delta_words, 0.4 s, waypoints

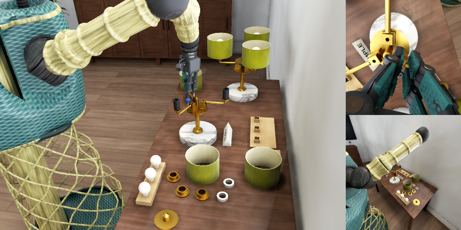R 29 673 1287, -2 100 1, -56 -2 83, 10. Base. Camera 937, -4 53 84, 100 7 0

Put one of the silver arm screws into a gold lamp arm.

R down 8 tipaway 0 close 9 B500500500
